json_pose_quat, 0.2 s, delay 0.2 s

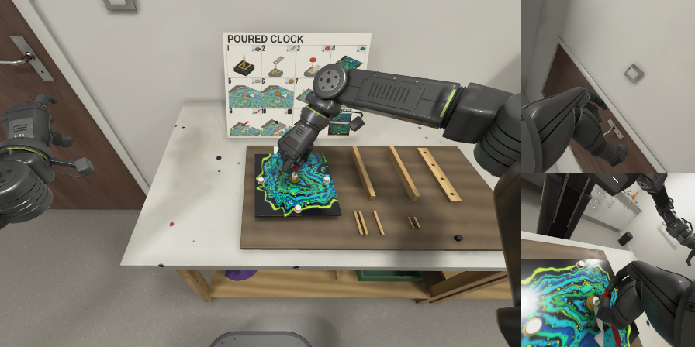R 486 -82 86, 0 0 -100, -64 77 0, 4, tips 15 27 90, 15 49 92, 6 38 53, -9 35 48, -18 35 43. L 506 406 216, 77 27 -57, -54 -20 -82, 45, tips 13 0 102, 13 -79 103, 5 -37 62, -8 -34 55, -18 -33 51. Base. Head 0 50. Camera 130 1 498, 64 0 -77, 0 -100 0
{"right": {"position": [0.486, -0.082, 0.086], "rotation": [0.001, -0.339, 0.941, 0.000], "gripper": 0.004, "thumb": [0.015, 0.027, 0.090], "index": [0.015, 0.049, 0.092], "middle": [0.006, 0.038, 0.053], "ring": [-0.009, 0.035, 0.048], "little": [-0.018, 0.035, 0.043]}, "left": {"position": [0.506, 0.406, 0.216], "rotation": [0.377, -0.725, 0.510, -0.267], "gripper": 0.045, "thumb": [0.013, 0.000, 0.102], "index": [0.013, -0.079, 0.103], "middle": [0.005, -0.037, 0.062], "ring": [-0.008, -0.034, 0.055], "little": [-0.018, -0.033, 0.051]}, "base": [0.000, 0.000, 0.000], "head": [-0.001, 0.873]}

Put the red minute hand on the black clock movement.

{"right": {"position": [0.487, -0.083, 0.082], "gripper": 0.000, "thumb": [0.016, 0.031, 0.089], "index": [0.016, 0.045, 0.090], "ring": [-0.009, 0.036, 0.048]}, "left": {"rotation": [0.378, -0.725, 0.510, -0.267], "thumb": [0.013, -0.001, 0.102], "middle": [0.005, -0.036, 0.063], "ring": [-0.008, -0.034, 0.056], "little": [-0.018, -0.033, 0.050]}, "head": [0.000, 0.872]}
